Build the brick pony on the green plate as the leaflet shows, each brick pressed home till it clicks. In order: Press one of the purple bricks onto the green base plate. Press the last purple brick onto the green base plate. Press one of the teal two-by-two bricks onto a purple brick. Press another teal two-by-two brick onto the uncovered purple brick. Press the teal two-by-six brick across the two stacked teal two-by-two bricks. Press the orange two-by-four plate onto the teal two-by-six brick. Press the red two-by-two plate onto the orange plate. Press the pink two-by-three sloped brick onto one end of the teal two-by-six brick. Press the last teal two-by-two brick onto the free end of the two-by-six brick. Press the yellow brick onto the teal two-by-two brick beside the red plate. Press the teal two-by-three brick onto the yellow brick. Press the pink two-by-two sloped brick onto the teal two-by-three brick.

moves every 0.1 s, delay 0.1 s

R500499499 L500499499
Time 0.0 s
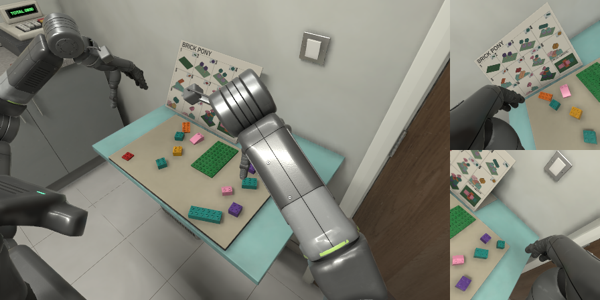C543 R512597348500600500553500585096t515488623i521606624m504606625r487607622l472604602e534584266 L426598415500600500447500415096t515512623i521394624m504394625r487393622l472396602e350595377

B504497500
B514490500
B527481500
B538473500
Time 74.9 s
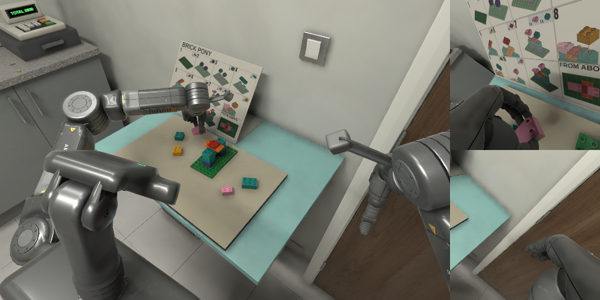C543 R561597318500600500553501585096t515488623i521606624m504606625r487607622l472604602e570599242 L472648438500600500526500403026t515475624i523434625m506434625r491460559l479459554e401600394

L504492495500521499500l500499498e486500499
L504493495500520499500t502473492r499499499e487501499
L505493495500520499500
L505493495500520500500
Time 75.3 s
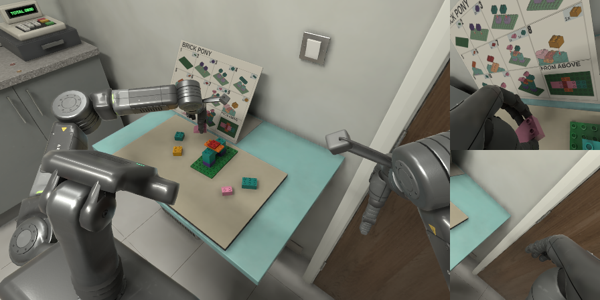C543 R561597318500600500553501585096t515488623i521606624m504606625r487607622l472604602e570599242 L474645436500600500497500400026t515475624i523434625m506434625r490459557l478459552e395600393

L505493495500521500500t502473491i499514496r500499499l500500499
L505494495500521500500
L504494495500520499500
L505494495500520499500
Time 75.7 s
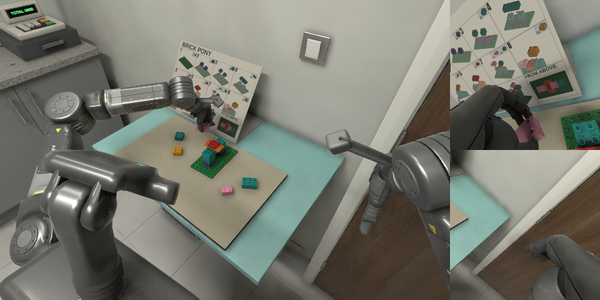C543 R561597318500600500553501585096t515488623i521606624m504606625r487607622l472604602e570599242 L476643434500600500469500405026t515475624i524434625m506434625r490458556l478458551e391601393

L505495495500520500500
L505495495500521500500e495502499
L505495495500521500500
L504495495500520499500
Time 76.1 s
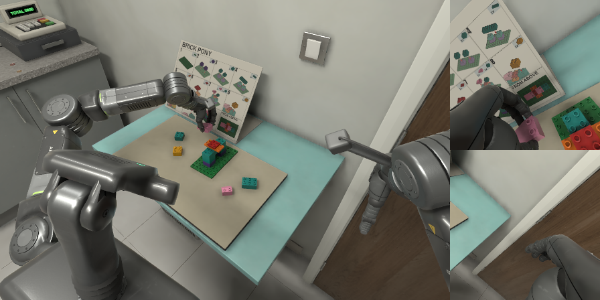C543 R561596318500600500553501585096t515488623i521606624m504606625r487607622l472604602e570599242 L479641432500600500443500418026t514475624i524434625m506434625r490458556l478458551e388603393

L504496495500520499500
L505496495500520500500
L505496495500521500500
L505496495500521500500
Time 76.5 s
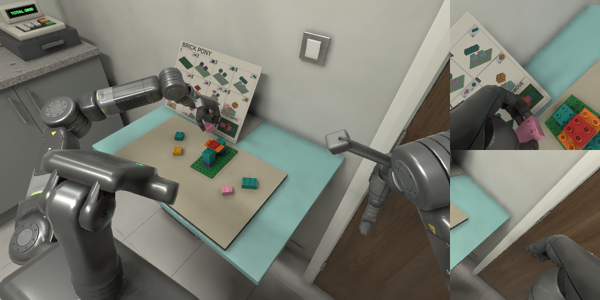C543 R561597318500600500553501585096t515488623i521606624m504606625r487607622l472604602e570599242 L481640430500600500422500437026t514475624i524434625m506434625r490458556l478458551e387605394

L505496495500521500500
L505497495500520500500
L505497495500520500500
L505497495500520499500
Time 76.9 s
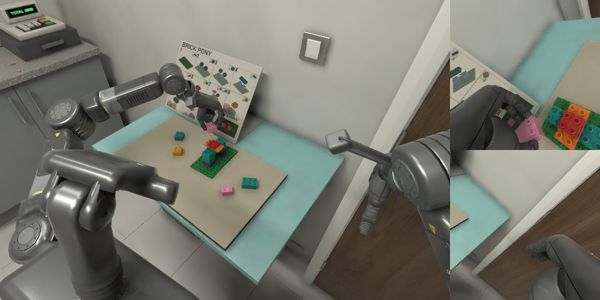C543 R561597318500600500553501585096t515488623i521606624m504606625r487607622l472604602e570599242 L483639428500600500408500462026t514475624i524434625m506434625r490458556l478458551e388608395

L505497495500520499500e511502503
L505497495500521500500
L505497495500521500500
L505498495500521500500
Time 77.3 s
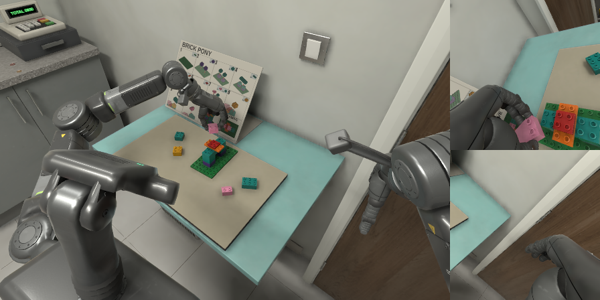C543 R561597318500600499553501585096t515488623i521606624m504606625r487607622l472604602e570599242 L485638426500600500401500489026t514475624i524434625m506434625r490458556l478458551e392609396

L505498495500520500500
L505498494500520500500
L505498494500520500500
L505499495500521500500
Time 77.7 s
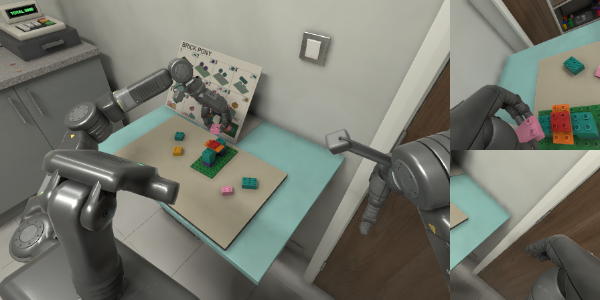C543 R561597318500600500553501585096t515488623i521606624m504606625r487607622l472604602e570599242 L488637424500600500402500518026t514475624i524434625m506434625r490458556l478458551e399611397

L505499495500521500500
L504501495500520500500
L504503495500519500500
L503506496500517500500
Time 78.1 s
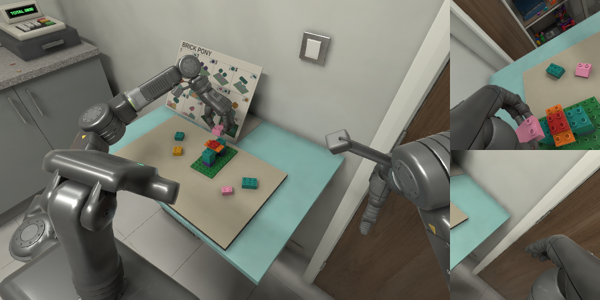C543 R561597318500600500553501585096t515488623i521606624m504606625r487607622l472604602e570599242 L490638422500600500411500545026t514475624i524434625m506434625r490458556l478458551e408613396

L502511497500510500500t504473491m500513495r500499500e511502499
L500515498500504500500
L498511499
L498505500
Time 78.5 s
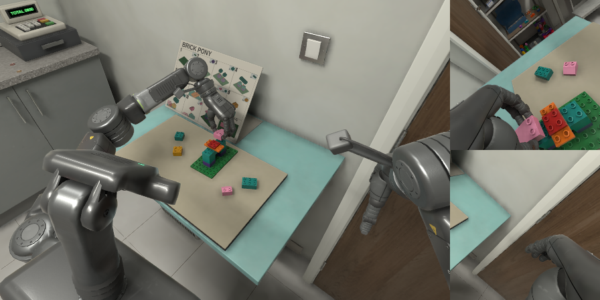C543 R561597318500600500553500585096t515488623i521606624m504606625r487607622l472604602e570599242 L491642421500600500419500559026t515475624i524434625m506434625r490457556l478458551e413614396

hold
hold
L499499499
hold
hold
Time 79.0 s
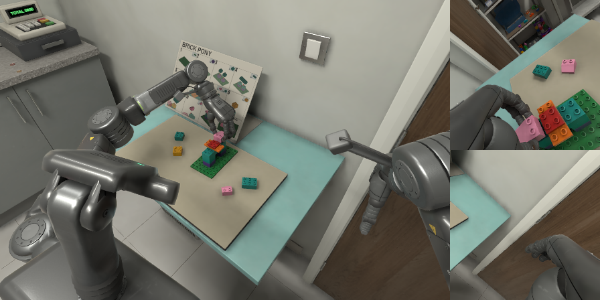C543 R561597318500600500553501585096t515488623i521606624m504606625r487607622l472604602e570599242 L491644421500600500419500559026t515475624i524434625m507434625r490457556l478458551e413615396

L499500499
L499501497
L499501496499501500500
hold
L499501498
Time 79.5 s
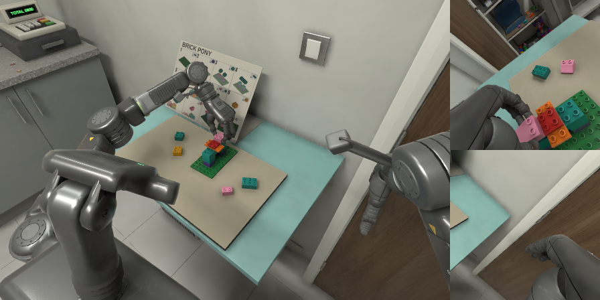C543 R561597318500600500553501585096t515488623i521606624m504606625r487607622l472604602e570599242 L491644420500600499420501559026t515475624i524434625m507434625r490457556l478458551e412615396

hold
L498501498
hold
L499500499
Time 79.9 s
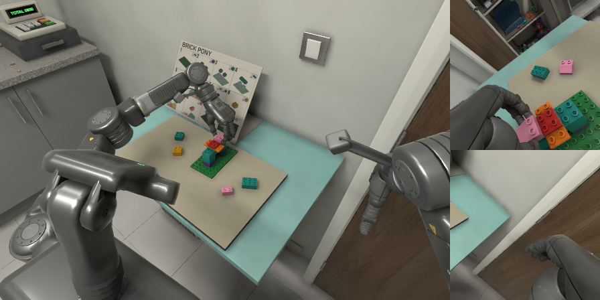C543 R561597318500600500553501585096t515488623i521606624m504606625r487607622l472604602e570599242 L491645420500600499420501559026t515475624i524434625m507434625r490457556l478458551e412616396

L500500500
hold
L498500501
L498501500
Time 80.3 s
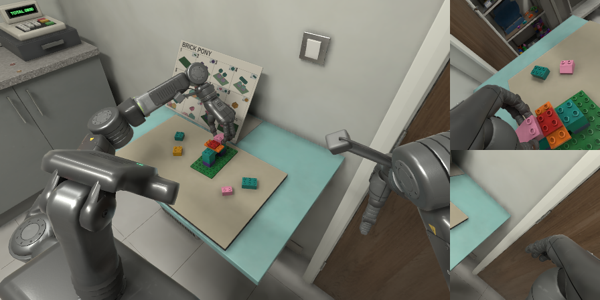C543 R561597318500600500553500585096t515488623i521606624m504606625r487607622l472604602e570599242 L491645420500600499420501560026t516475624i524434626m507434625r490457556l478458551e412616396

L498502500
L499505499
L499509499
L499513499
L499515500
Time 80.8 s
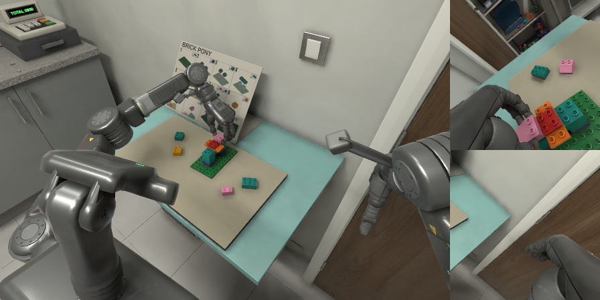C543 R561596318500600500553500585096t515488623i521606624m504606625r487607622l472604602e570599242 L491645420500600499420501559026t515475624i524434625m507434625r490457556l478458551e412616396

L498515500
hold
L498514500
hold
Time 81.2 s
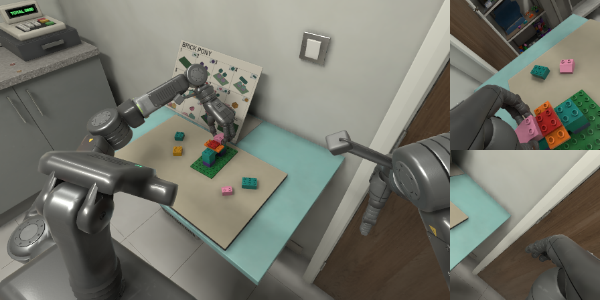C543 R561597318500600500553500585096t515488623i521606624m504606625r487607622l472604602e570599242 L491646420501600499420501559025t515476624i524435625m507435624r490457556l478458551e412617396

hold
L498506500
L498500500
L498497500
L498496500
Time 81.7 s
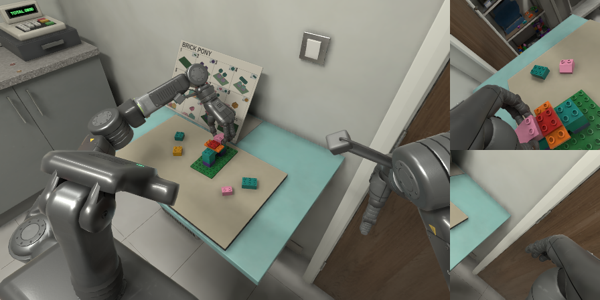C543 R561597318500600499553501585096t515488623i521606624m504606625r487607622l472604602e570599242 L491646420500600499420501560026t515476624i524435625m507435624r490457556l478458551e412617396

L498496499
L498496499500500500500
L499498499
hold
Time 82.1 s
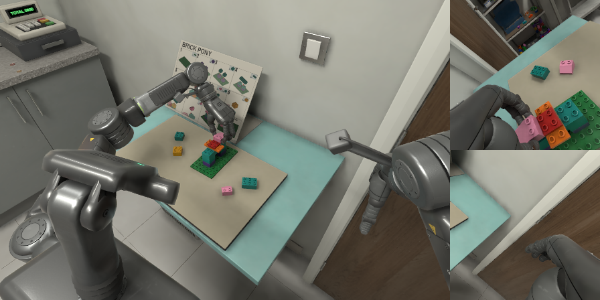C543 R561596318500600500553500585096t515488623i521606624m504606625r487607622l472604602e570599242 L491645420500600499420500559026t515476624i524435625m507435625r490457556l478458551e412616396

hold
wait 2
L499498500501500499500
L499498501503500498500
L499497501504499498500
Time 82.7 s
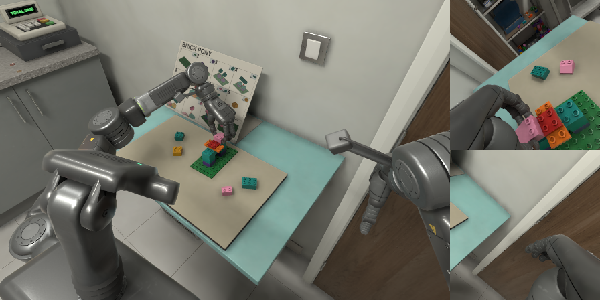C543 R561596318500600500553500585096t515488623i521606624m504606625r487607622l472604602e570599242 L491645420500600499420500560026t515476624i524435625m507435625r490457556l478458551e413616396

L499498501504499498500
hold
L499499500501500499500
Lt502473491m499513495
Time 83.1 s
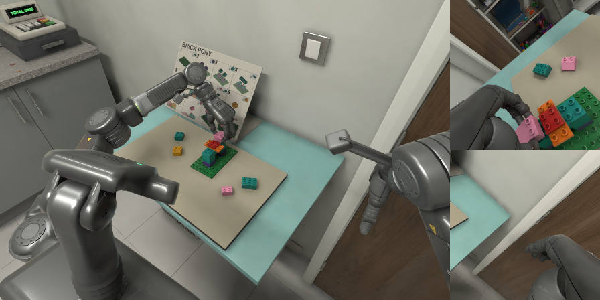C543 R561596318500600500553500585096t515488623i521606624m504606625r487607622l472604602e570599242 L492644421502600504419500559026t515476624i524435625m507435625r490457556l478458551e410616397

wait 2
L498500499499500500500
L498501498498501499500
L497501497497501499500
L497501497497501500500
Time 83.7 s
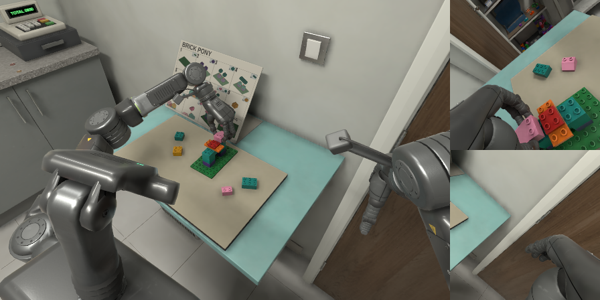C543 R561597318500600500553501585096t515488623i521606624m504606625r487607622l472604602e570599242 L491644421503600502419501559026t515476624i524435625m506435625r490457556l478458551e410616397

L498501498498501500500
L499502499
L498501499
hold
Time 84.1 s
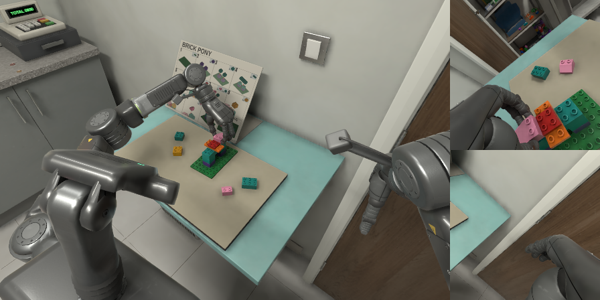C543 R561597318500600500553501585096t515488623i521606624m504606625r487607622l472604602e570599242 L491645420503600500420503560026t515476624i524435625m506435625r490457556l478458551e410617397

L499499499
L501499499
L500499500
L498500501
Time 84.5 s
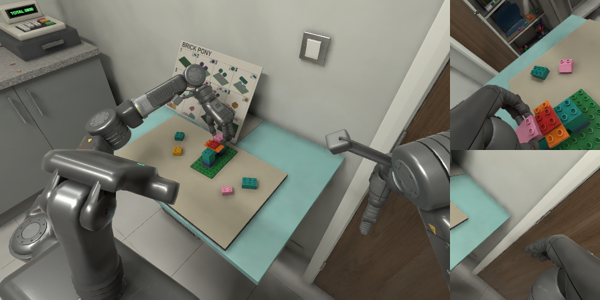C543 R561596318500600500553501585096t515488623i521606624m504606625r487607622l472604602e570599242 L491646420503600500420503560026t515476624i524435625m506435625r490457556l478458551e410618397

L498500500
L498501499
L499505499
L499508499e498502500
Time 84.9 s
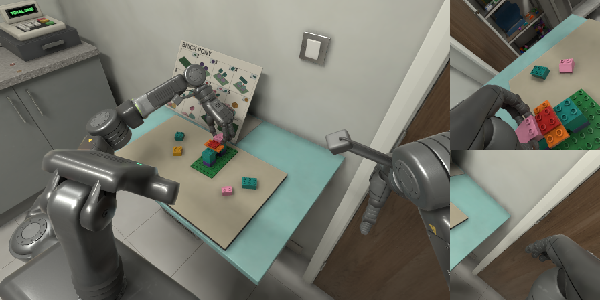C543 R561597318500600500553501585096t515488623i521606624m504606625r487607622l472604602e570599242 L491646420503600500420503560026t515476624i524435625m506435625r490457556l478458551e410618397

L499511499
L499513499
hold
hold
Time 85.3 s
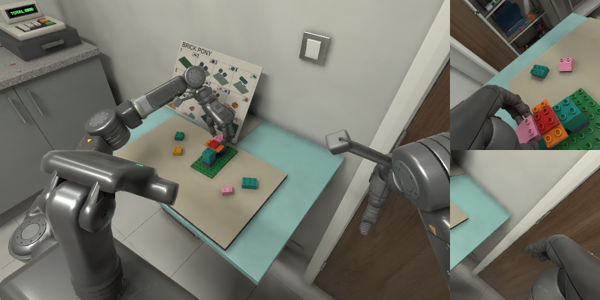C543 R561596318500600500553500585096t515488623i521606624m504606625r487607622l472604602e570599242 L491647420504600500420503560025t515476624i524435625m506435624r490457556l478458551e410618397

L499505500t502479494i498510497m500509497
L498500500t501493499i499503499m500503499
L498499499t500501500i500499500m500499500
L498497499t500501500
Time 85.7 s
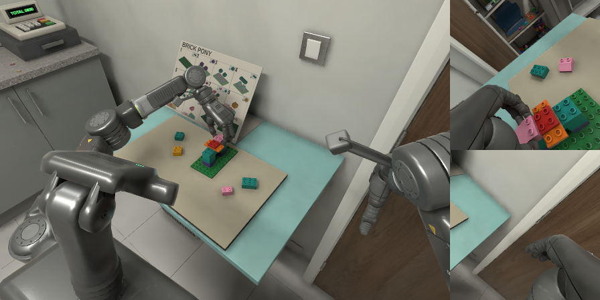C543 R561597318500600499553501585096t515488623i521606624m504606625r487607622l472604602e570599242 L491647420503600500420503560026t515477624i524435625m506435624r490457556l478458551e410618397

L498488499t500501500i500498500m500498500
L497477500t500502500i500498500m500498500
L490468503500497500500t500505500i500493500m500494500r500501501l500501501
L480468508500493500500t500509500i500488500m500489500r500500503
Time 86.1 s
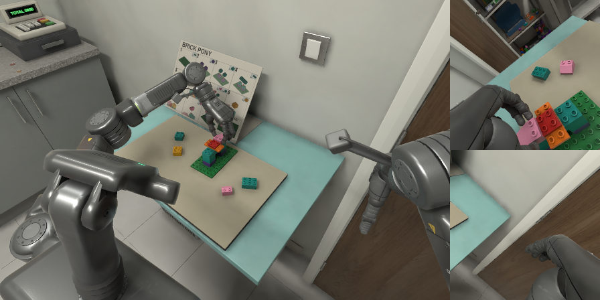C543 R561597318500600499553501585096t515488623i521606624m504606625r487607622l472604602e570599242 L491643420503600500420503560031t515479624i524432625m506433625r490457556l478458551e411616397

L467480515500489500500t500506500i500490500m500490501r500501504l501502505e477489500
L458495520500487501500r500503505l501501504e466496499
L453506522500485501500r500502506
L454510522500485501500m500499500l500500502
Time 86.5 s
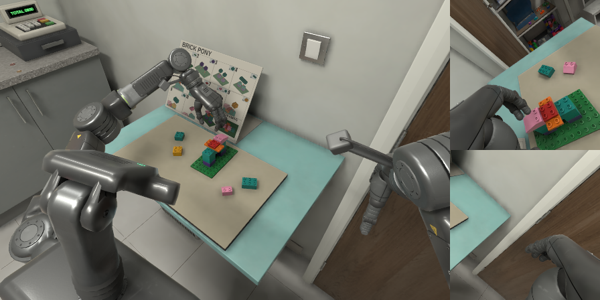C543 R561596318500600500553500585096t515488623i521606624m504606625r487607622l472604602e570599242 L480635426503600500413502549049t515486624i524421625m506422625r490459560l479461555e402612397

L454513522500485501500r500499503
L455517521500486501500r500500502l500500502
L458523519500487501500e468510494
L462527517499488501500l500500502
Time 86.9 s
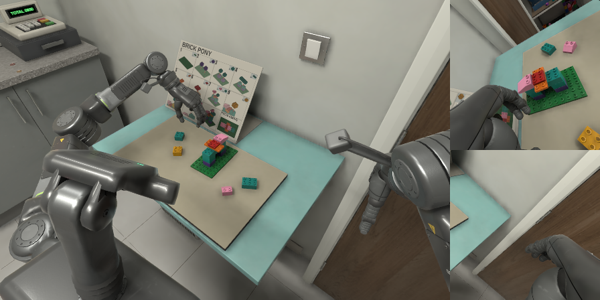C543 R561596318500600500553501585096t515488623i521606624m504606625r487607622l472604602e570599242 L462640436501600500405501530050t515486624i524421625m506421625r490459565l478461557e387616396

L472530513499491501500
L481530509500494501500
L491524504501497500500l501500501
L496515500
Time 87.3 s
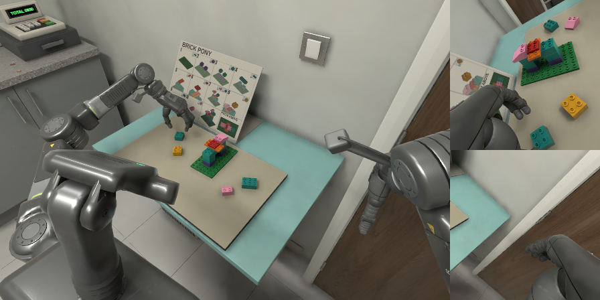C543 R561596318500600500553500585096t515488623i521606624m504606625r487607622l472604602e570599242 L450652443500600500401500517050t515486624i524421625m506421625r490460566l478461559e377621395

L499506499
L500501499
hold
hold
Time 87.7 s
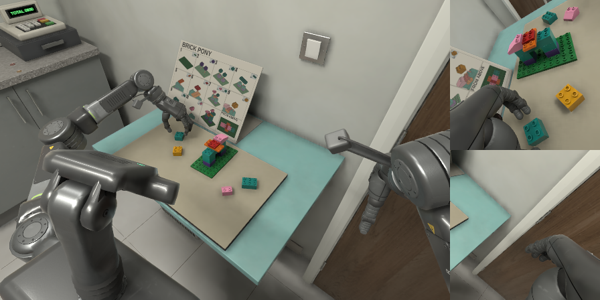C543 R561596318500600500553500585096t515488623i521606624m504606625r487607622l472604602e570599242 L450656443500600500401500516050t515486624i524421625m506421625r490460566l479461559e376623394

hold
hold
L500499498
hold
L500499499
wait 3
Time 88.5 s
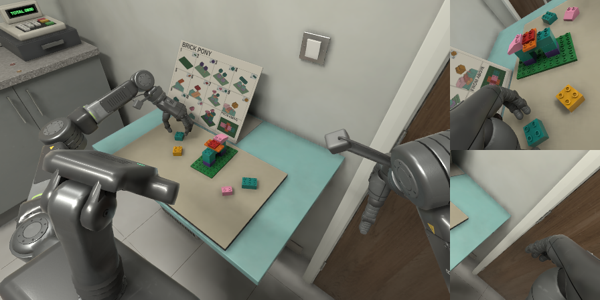C543 R561596318500600499553501585096t515488623i521606624m504606625r487607622l472604602e570599242 L450656443500600500401500516050t515486624i524421625m506421625r490460566l479461559e376623394

L500506499t500495500i500505500m500505500
L501512500
L501512500t500495500i500505500m500505500
L500507500t500496500i500505500m500505500
Lt500496500i500505500m500505500
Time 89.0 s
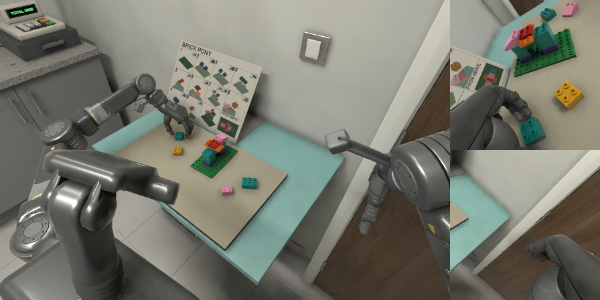C543 R561597318500600499553501585096t515488623i521606624m504606625r487607622l472604602e570599242 L450660443500600500401500516041t515482624i524426625m506426625r490460566l479461559e376625394

Lt500496500i500505500m500505500
L500499499t500496500i500505500m500505500
Lt500496500i500505500m500505500
Lt500496500i500505500m500505500
